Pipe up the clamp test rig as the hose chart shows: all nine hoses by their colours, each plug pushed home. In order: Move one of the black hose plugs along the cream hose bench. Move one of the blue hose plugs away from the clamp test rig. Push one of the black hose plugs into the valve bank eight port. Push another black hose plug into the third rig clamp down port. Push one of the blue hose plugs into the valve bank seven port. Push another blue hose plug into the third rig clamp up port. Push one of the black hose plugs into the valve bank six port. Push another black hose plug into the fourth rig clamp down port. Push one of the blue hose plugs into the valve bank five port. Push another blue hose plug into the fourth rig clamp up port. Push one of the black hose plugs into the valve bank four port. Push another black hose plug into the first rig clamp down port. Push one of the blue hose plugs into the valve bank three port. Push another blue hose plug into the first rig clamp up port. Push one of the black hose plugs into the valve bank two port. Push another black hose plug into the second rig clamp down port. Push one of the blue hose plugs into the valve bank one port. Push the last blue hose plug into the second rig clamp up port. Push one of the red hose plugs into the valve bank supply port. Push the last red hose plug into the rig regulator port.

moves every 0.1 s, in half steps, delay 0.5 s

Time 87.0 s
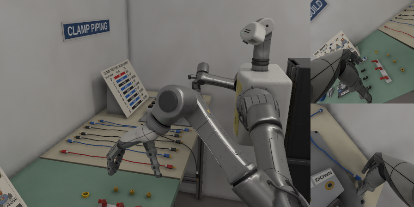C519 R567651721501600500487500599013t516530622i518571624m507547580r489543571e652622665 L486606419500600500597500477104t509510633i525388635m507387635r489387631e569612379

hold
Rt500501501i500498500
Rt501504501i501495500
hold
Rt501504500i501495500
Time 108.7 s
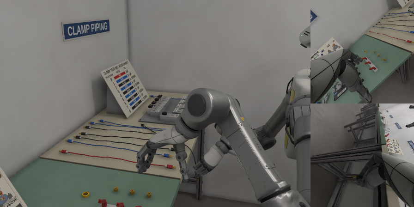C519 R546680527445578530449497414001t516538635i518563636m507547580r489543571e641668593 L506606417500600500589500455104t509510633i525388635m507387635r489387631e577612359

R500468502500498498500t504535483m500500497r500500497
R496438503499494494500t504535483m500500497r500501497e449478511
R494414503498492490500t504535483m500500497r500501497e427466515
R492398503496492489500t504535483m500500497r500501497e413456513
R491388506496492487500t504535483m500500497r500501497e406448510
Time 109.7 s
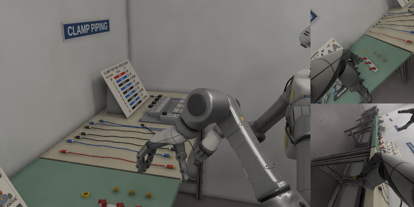C519 R544658528449583524455498411000t517540634i517562635m507547571r489545562e623659596 L506606417500600500589500455104t509510633i525388635m507387635r489387631e577612359

R456414562503492506500t504535483
R454418565503492508500t504535483
R452420565503492508500t504535483
R453420567503494508500t504535483
R454418565503494508500t504535483
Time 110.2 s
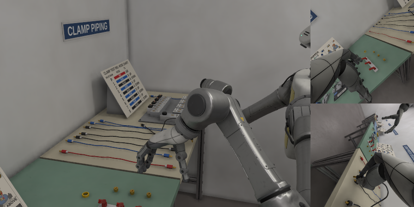C519 R536631537450584520462500408000t517540634i517562635m507548568r489546560e606642602 L506606417500600500589500455104t509510633i525388635m507387635r489387631e577612359

R456418562504494510500t504535483
R460414560502494510500t504535483
R461410557502494510500t504535483
R463408553503494508500t504535483
R464406551503496508500t504535483
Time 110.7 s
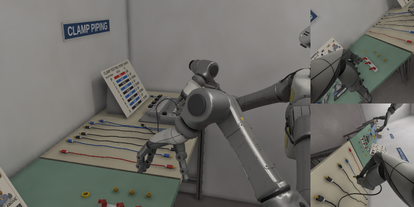C519 R523609554444581518469500405000t517540634i517562635m507548568r489546560e599626610 L506606417500600500589500455104t509510633i525388635m507387635r489387631e577612359

R466404551502496510500t504535482
R466404551502496510500t504535482
R466404551501496508500t504535483e477426496
R468404548503496508500t504534483i507466481e478424492
R468404548504496510500t504534483
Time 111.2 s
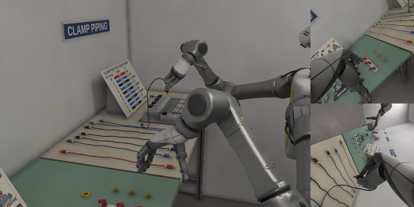C519 R511586569438577516474500403000t517540634i517562635m507548568r489546560e593608614 L506606417500600500589500455104t509510633i525388635m507387635r489387631e577612359

R468402550504496510500t504534483
R472402550502496510500t504534483
R486404545501494508500t504534483
R528420532503494506500t504534483
R571442514502492502500t504534483
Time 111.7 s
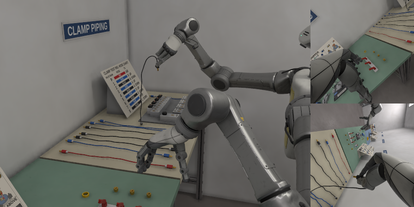C519 R501560582432572514479500402000t517540634i517562635m507548568r489546560e588587613 L506606417500600500589500455104t509510633i525388635m507387635r489387631e577612359

R599470499502492498500t504534483e523508526
R611490487499494494500t504534483
R615500482499494492500t504534483e538518542
R614502480501492492500t504534483e556502555
R614504480501492492500t504534483e567494559
